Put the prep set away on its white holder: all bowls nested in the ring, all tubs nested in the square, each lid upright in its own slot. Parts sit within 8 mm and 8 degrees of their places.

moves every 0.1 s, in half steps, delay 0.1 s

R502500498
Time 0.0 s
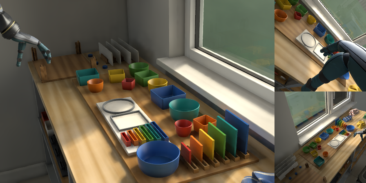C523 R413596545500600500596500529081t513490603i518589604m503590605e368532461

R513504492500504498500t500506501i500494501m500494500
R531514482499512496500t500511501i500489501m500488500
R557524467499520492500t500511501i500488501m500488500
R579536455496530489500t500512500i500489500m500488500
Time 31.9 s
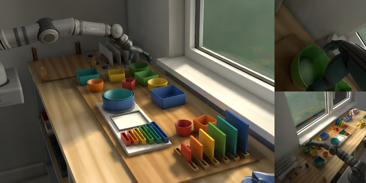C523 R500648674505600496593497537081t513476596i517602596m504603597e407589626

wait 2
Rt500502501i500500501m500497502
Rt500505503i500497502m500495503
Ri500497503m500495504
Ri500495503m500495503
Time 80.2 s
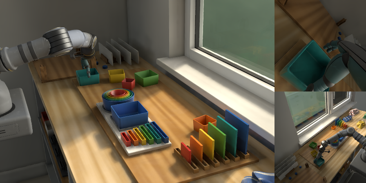C523 R439649657504600504470498595081t513478596i518601597m503602597e434582556

Rt500502501i500498501m500499500
R500498500t500497499i500503500m500501501
Rt500502501i501500500
Rt500502502i500498502m500497503
Rt500504502i500494503m500495503
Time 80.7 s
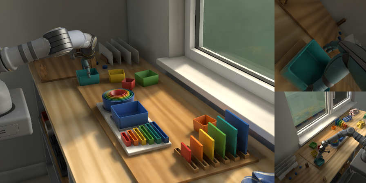C523 R439649657504600504470498595081t513479598i518600598m503602598e434583556

Rt500503502i500496503m500495503
Rt500503501i500495503m500495503
Ri500496503m500496503
Ri500494503m500495503
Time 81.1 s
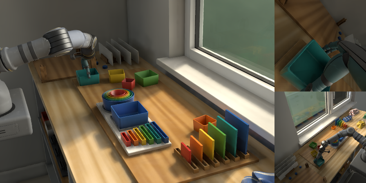C523 R439649657504600504470498595081t513483600i518595601m503596602e434583556

Rt500501501i500499500m500495503
Rt500497499i500500499m500495502
Rm500498501
Rt500505502i500495503
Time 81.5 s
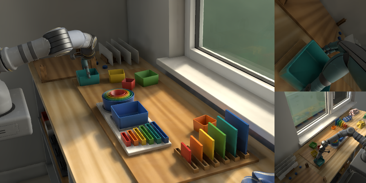C523 R439649657504600504470498595081t513482599i518594601m503591605e434583556

Rt500511504i500491504m500496500
Rt500516504i500488504m500495500
Rm500494500
R500498498t500515504i500488504m500492502
R500482498t499512503i499487504m500491502
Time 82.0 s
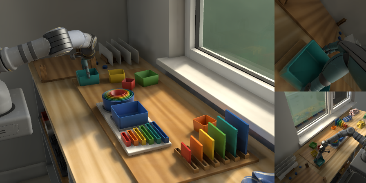C523 R439649657504600504470498595081t513486601i518593602m503592604e434582556

R502462498502502502500
R506434489502512500500e494462479
R513414473500524500500
R525410447500534500500
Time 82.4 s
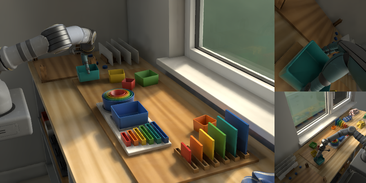C523 R440641655504600504474497596081t513485601i518592603m503591605e433579554

R537422422500540500500
R547448402500542500500
R553468391500544502500
R556486384500544502500e460450414
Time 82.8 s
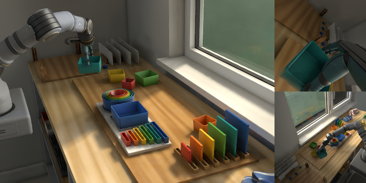C523 R447628641506600503499497600081t513485601i518592603m503591605e428564542

R558494382500542502500
R558496384498542500500
R558496384498542500500
R556496384498544500500
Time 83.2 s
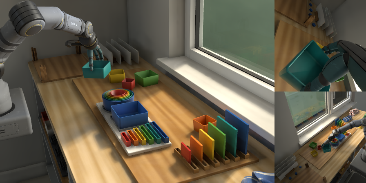C523 R457626619506600502527497596081t513485601i518592603m503591605e420555527

R556498384500542500500
R556496384500542500500
R558496384498542500500e453482466
R558496384498544500500e458484473
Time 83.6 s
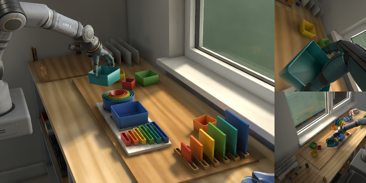C523 R468626597506600501552496585081t513485601i518592603m503591605e409549518

R558498386498544500500
R558496384500542500500
R556496384500542500500
R556498384500544500500
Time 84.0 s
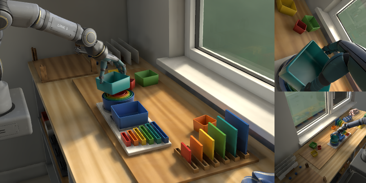C523 R478625575506600499574497567081t513485601i518592603m503591605e402547513

R556500386498544500500t498511502i500487504m501491501
R555506390498542500500
R551514399498538498500
R539524424500528498500
